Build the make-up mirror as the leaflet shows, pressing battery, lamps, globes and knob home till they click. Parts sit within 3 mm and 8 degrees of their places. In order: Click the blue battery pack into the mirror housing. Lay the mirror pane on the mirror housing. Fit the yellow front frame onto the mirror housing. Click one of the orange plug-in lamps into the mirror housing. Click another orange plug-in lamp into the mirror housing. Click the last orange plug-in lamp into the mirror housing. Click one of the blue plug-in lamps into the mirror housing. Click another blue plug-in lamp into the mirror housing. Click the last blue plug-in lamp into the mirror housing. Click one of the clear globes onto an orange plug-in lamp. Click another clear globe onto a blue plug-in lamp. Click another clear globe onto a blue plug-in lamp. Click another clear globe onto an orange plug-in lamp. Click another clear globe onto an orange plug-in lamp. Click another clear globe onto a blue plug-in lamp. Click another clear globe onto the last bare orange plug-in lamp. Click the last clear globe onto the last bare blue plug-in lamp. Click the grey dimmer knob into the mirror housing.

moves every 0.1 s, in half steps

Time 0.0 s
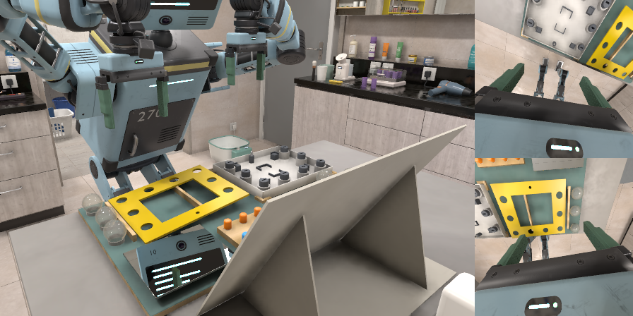C521 R450543420501600500431501428110e376487440 L507538500500600500430500428110e546518556

hold
B503497496
B512491485
B523482471
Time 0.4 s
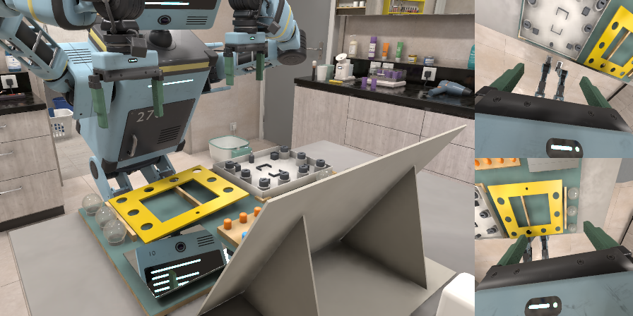C521 R447542417501600499429500430110e374487439 L506537495500600499428499430110e547518552

B531475460
B536470453
B537469452
B534472456
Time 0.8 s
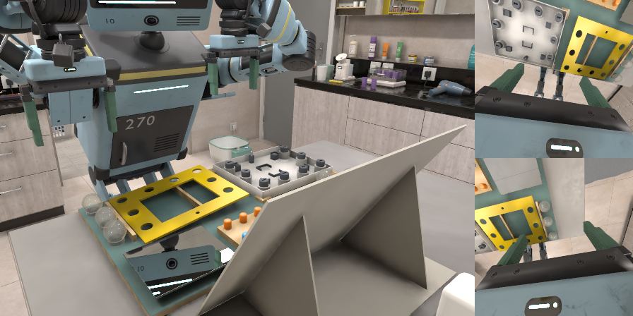C521 R428543393501600500420501440110e360487427 L497538462500600500419500441110e546518516

B527479466
B517487478
hold
hold
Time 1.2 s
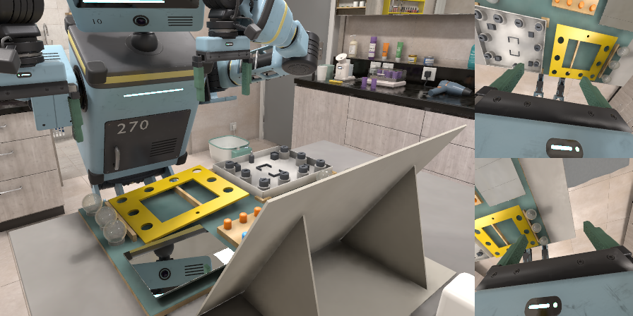C521 R420544384501600500417501445110e351487421 L493538450500600500416500445110e543518496

hold
hold
hold
hold
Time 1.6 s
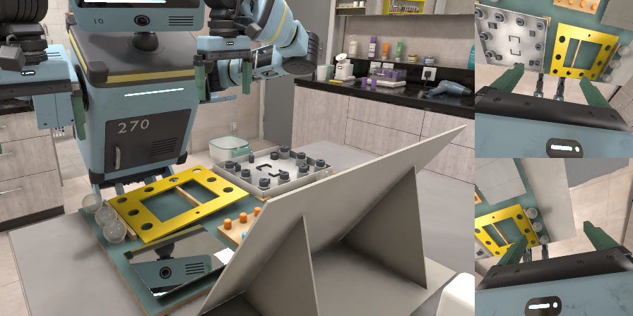C521 R420543385501600500417501445110e352487422 L493538451500600500416500445110e544518497

hold
hold
hold
hold
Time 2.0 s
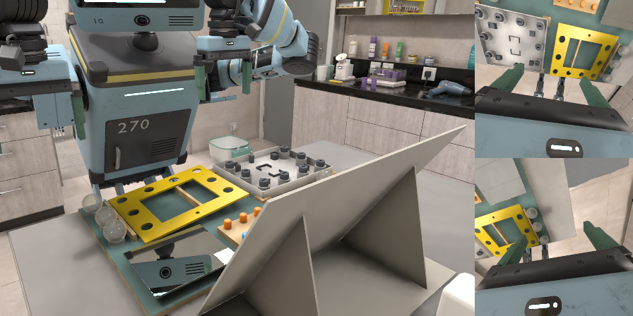C521 R420543385501600500417501445110e352487421 L493538451500600500416500445110e544518497

hold
R497498499
R492496497499500498500
R487494494498500496500
R483490494498498496500e480500510
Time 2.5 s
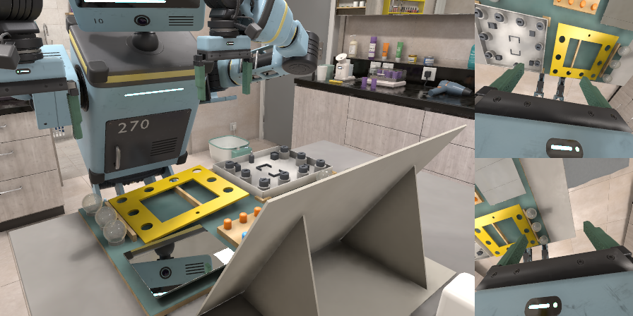C521 R419543385502600499417502445110e350488422 L493538451500600500416500445110e544518497

R478488494498498494500e477498513
R474486493497498493500e469502515
R469486493499498492500e465506514
R467486492498498490500e461508516
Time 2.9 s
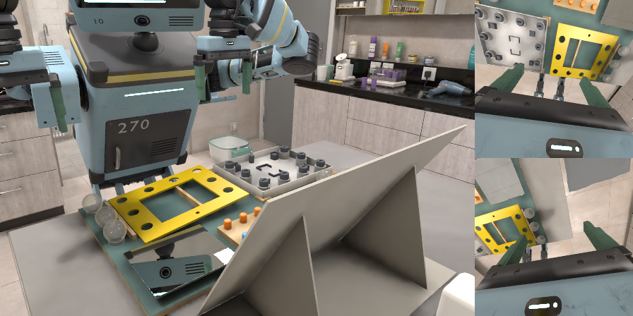C521 R413540383507600498418505443110e344488425 L493538451500600500416500445110e544518497

R464486491495496489500e457510517
R460486492495496489500e456514518
R459486495497494488500e454516521
R459488495497494486500e453522521
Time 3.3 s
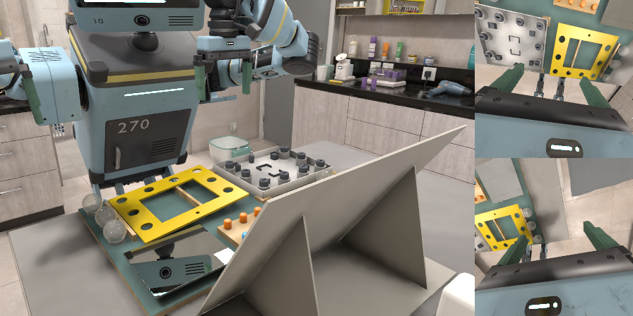C521 R405537382517599496421511440110e334491429 L493538451500600500416500445110e544518497

R460490497496492484500e448528521
R461492499497490482500e448534521
R465496499496488480500e450538520
R468500502494486481500e453544517
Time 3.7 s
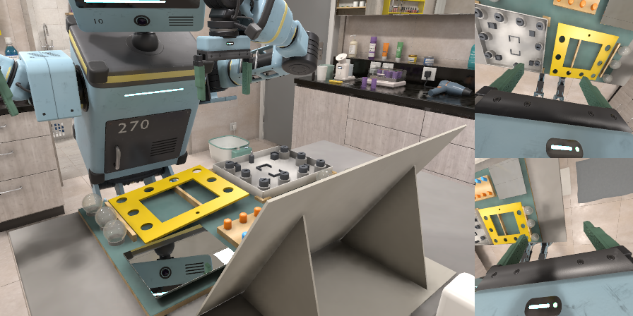C521 R396535381530595494427519434110e323499433 L493538451500600500416500445110e544518497

R474500504494484479500e454550514
R480504504494482479500e457556511
R487506505493480477500e465558505
R497508508492478475500e469562504
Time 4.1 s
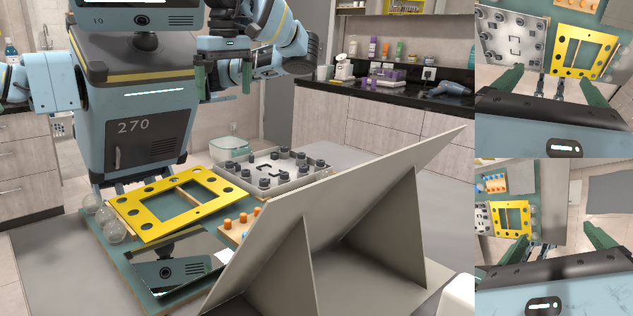C521 R392536382546588495441527424110e313511436 L493538451500600500416500445110e544518497

R506508510490476476500e476566499
R513508512488472477500e484568492
R522506513488470475500e490570487
R531506513488470475500e499568481
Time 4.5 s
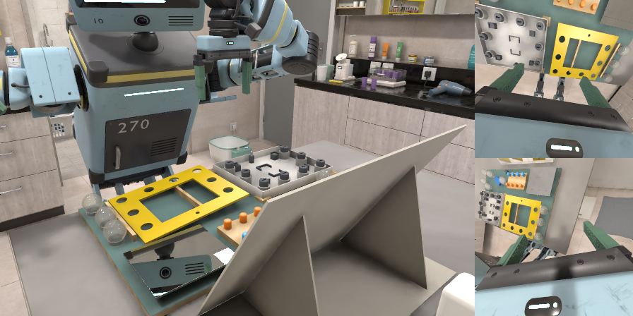C521 R395537385563578499463529412110e309525434 L493537451500600500416500445110e544518497

R539506517488470477500e507566474
R544504519487468479500
R548508517489470483500e524556462
R546518514496476491500e531554459
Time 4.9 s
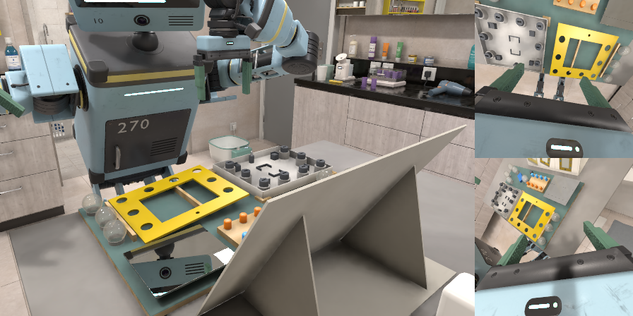C521 R404538389573567508489524404110e312539428 L493538451500600500416500445110e544518497

R545528510502482499500e534538460
R543538506507486506500e538530461
R543542504511490511500e545528458
R545542504510492515500e546516460
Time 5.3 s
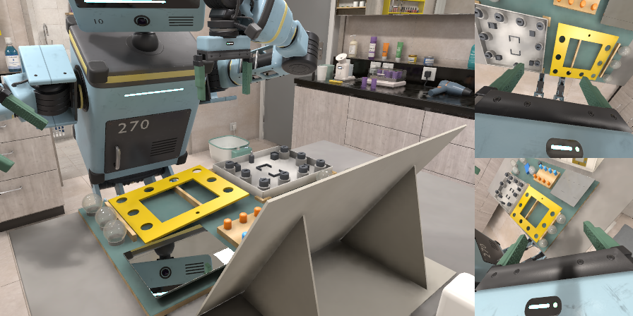C521 R414546390570569519499528404110e321546419 L493537451500600500416500445110e544518497

R546542507507492517500e547504462
R547538509506494519500e548500463
R544534508504494520500e550496464
R544530508502494521500e549488467
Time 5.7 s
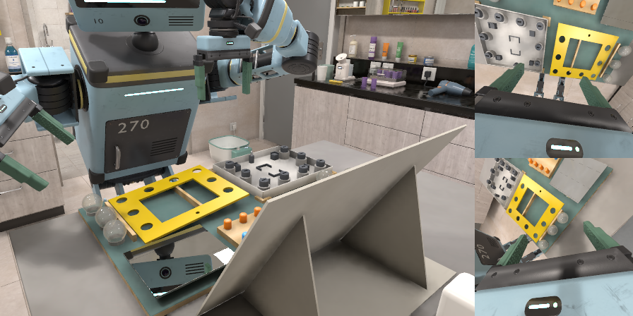C521 R424554392558577526500532405110e331547411 L493537451500600500416500445110e544518497

R541530509500494522500e548482470
R538526508496496523500e551478471
R533522506495496524500e548474474
R528518506493498525500e547470479
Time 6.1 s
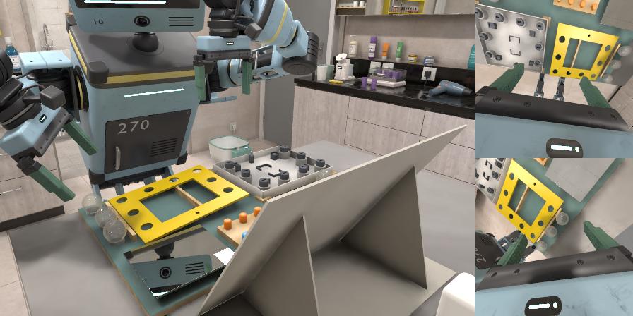C521 R432560393543586527498530405110e342542405 L493538451500600500416500445110e543518497

R523516504491498525500e544466482
R520512501490498523500e542462485
R516514498489500522500e534468488
R513508495487502520500e535464490
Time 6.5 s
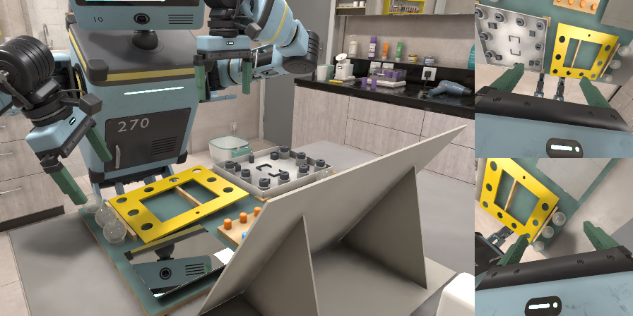C521 R436563393527594520494523403110e351535402 L493538451500600500416500445110e544517497

R507506495487502520500e531470492
R506500493488502518500e527468498
R503504492488502518500e527466498
R503502490487502516500
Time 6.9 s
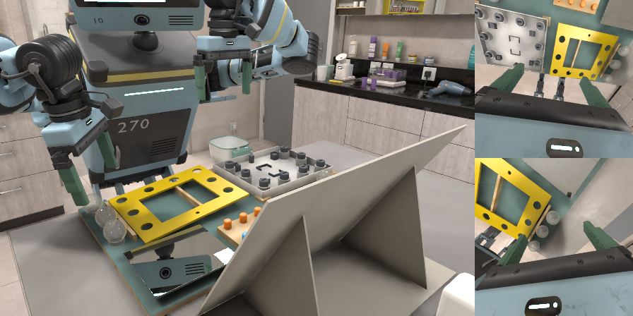C521 R438564392513599511490512401110e357528401 L493538451500600500416500445110e544518497

R501498491488502513500e522472500
R499498492492502512500e518472501
R498498494491502510500e513480501
R498498494492502507500
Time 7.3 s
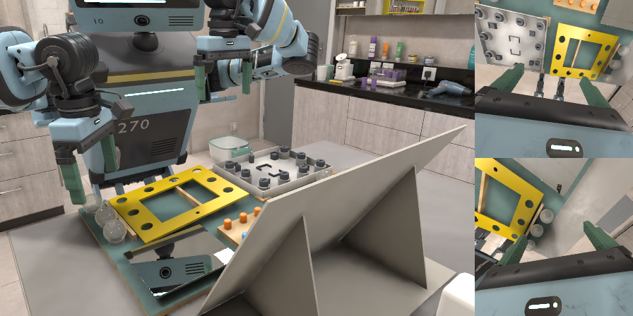C521 R438564390504600504487504401110e361523401 L493538451500600500416500445110e544518497

R498498494494502507500
R498500496496502506500e507488501
hold
R502498499
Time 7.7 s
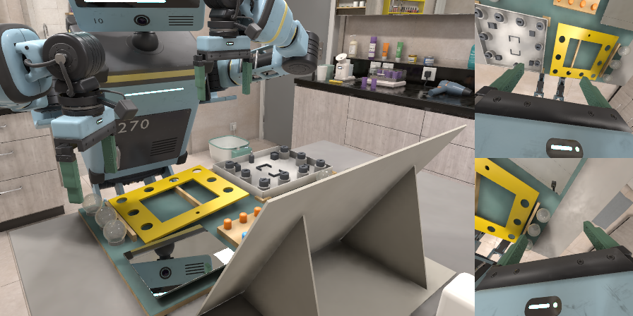C521 R437564390500600500486500401110e362521401 L493538451500600500416500445110e544518497

hold
hold
hold
L511510495500492500460e507492512
L527522491500484500460e518488527
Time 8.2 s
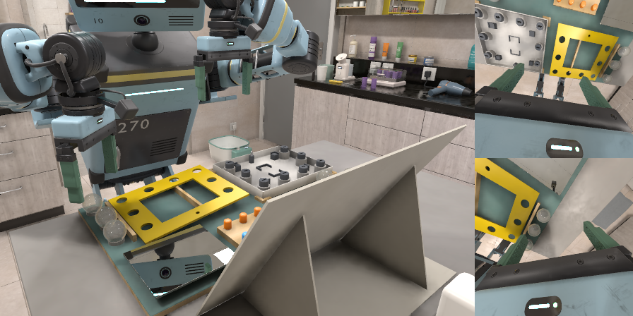C521 R437564389500600500486500401110e362521401 L494538451500600500418500443108e544517498

L549536487500474500460e525484540
L563548481500464500460e525478546
R500500500 L573556479500458500468e524478549
L575560478498456501500e524500538
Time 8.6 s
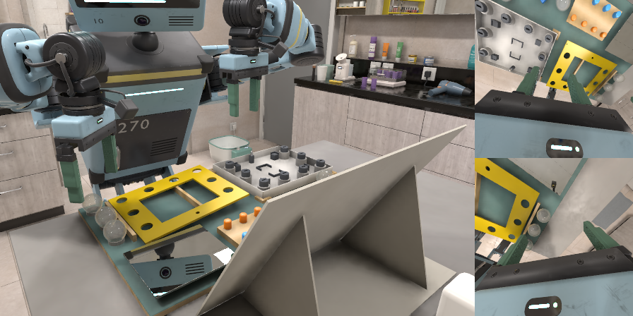C521 R437564389500600500486500401110e362521401 L506548447500600500434500425050e549513507

L577562477498456501500e523520525
L575564478500456500500
L575562478499456498500
L575564476499456498500
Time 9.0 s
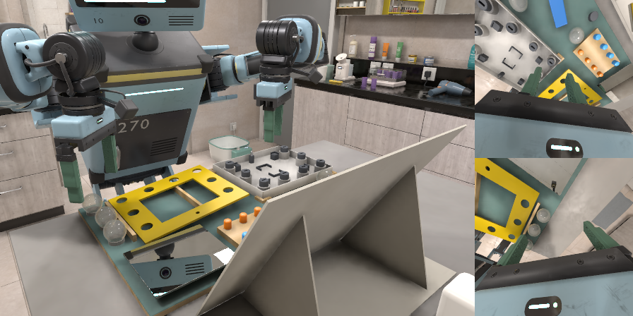C521 R437564389500600500486500401110e362521401 L523562442500600500462500407047e554519511

L575564476499456498500
L573566479499458498500
L572568480498458501500
L565568480498460501500
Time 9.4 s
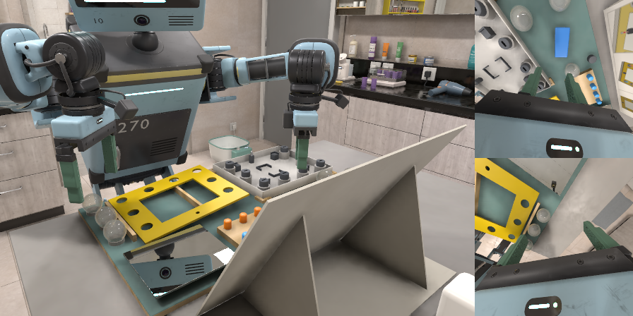C521 R437564389500600500486500401110e362521401 L538576437500600500494500400047e556527512

L554562485499468498500
L540552488499478498500
L521542494499488498500
L507536497
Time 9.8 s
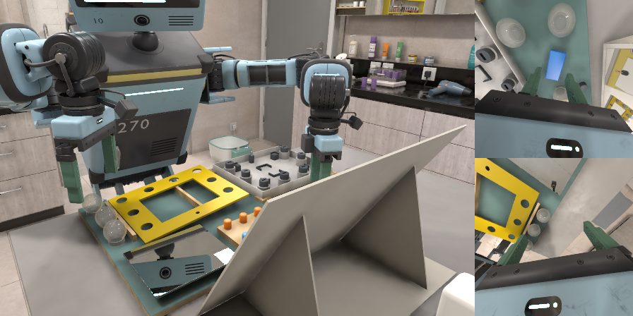C521 R437564389500600500486500401110e362521401 L547588435500600500512500401047e556533511

L500522500500498500500
L500510500
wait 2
L500500500
hold
L500502500
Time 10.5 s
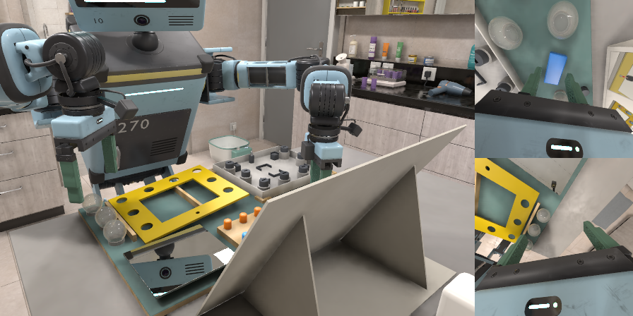C521 R437563389500600500486500401110e362521401 L548591435500600500513500401047e556534511

L499514498500502500500
L501526497500504500500
L501532497
L499530498501502502500
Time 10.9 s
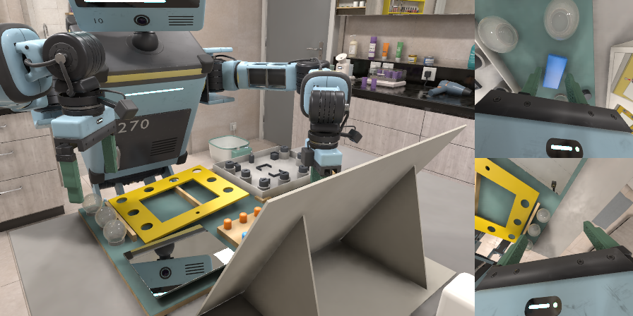C521 R437564389500600500486500401110e362521401 L548596434500600500512500401047e556537510

L500518500
hold
hold
hold
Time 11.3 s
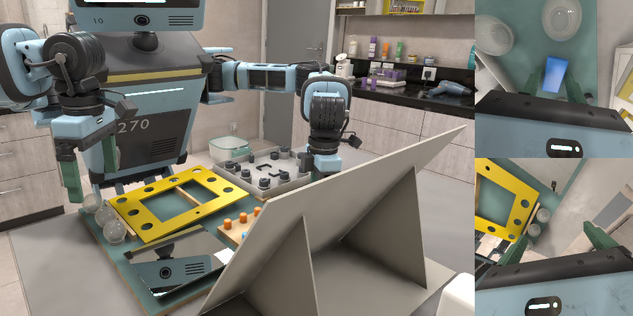C521 R437563389500600500486500401110e362521401 L548598434499600500511500401047e556538510

L500500500500500500476
hold
hold
hold
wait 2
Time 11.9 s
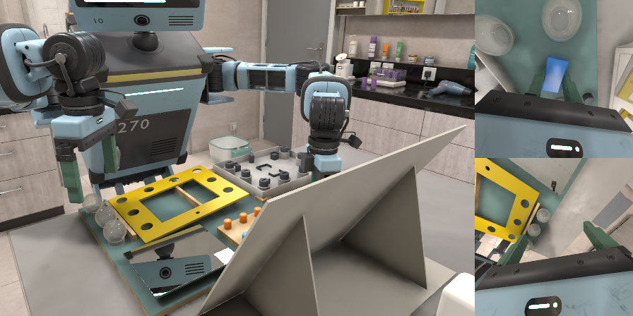C521 R437563389500600500486500401110e362521401 L548598434499600500511500401035e556538510

L500482500
L499464503500502500500
L490448517500512500500
L480442536500524500500e514466533
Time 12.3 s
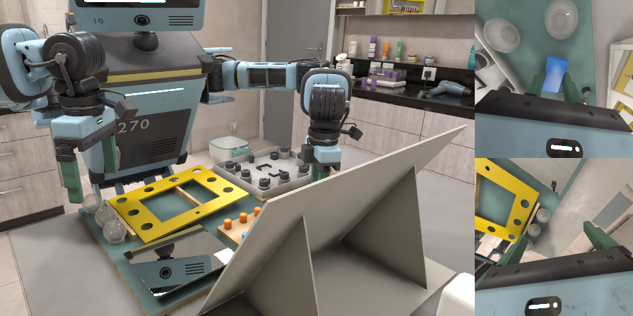C521 R437564389500600500486500401110e362521401 L547591436499600500507500400035e557535512

L475452549500532500500
L472468554500536500500
L471482557501536502500
L471488555501536502500
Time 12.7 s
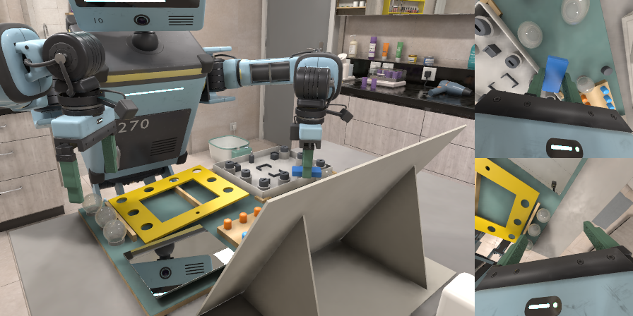C521 R437564389500600500486500401110e362521401 L541584447500600499482499402035e561531522

L471494557503536501500
L471496557502538499500
L471498555500538500500
L471502555501536502500e510498541
